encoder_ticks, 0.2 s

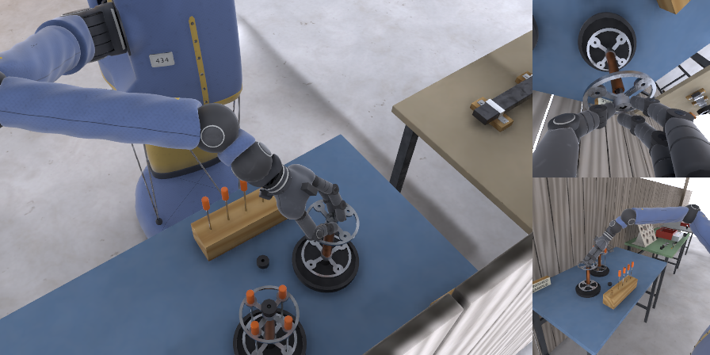R joints 121 24 -107 97 -39 20 40, 839 157 215, 22 60 -77, -78 58 24, 11, tips 0 -20 176, 15 23 178, -15 4 176. Torso joints 495. Base. Camera 1383 -193 1214, -56 20 -80, 36 93 -1
3426,2318,825,3151,1601,2278,2506,11,0,-20,176,15,23,178,-15,4,176,495,0,0,2048

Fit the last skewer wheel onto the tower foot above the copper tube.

3423,2317,818,3153,1608,2273,2507,0,0,-15,174,15,16,176,-15,4,175,498,0,0,2048
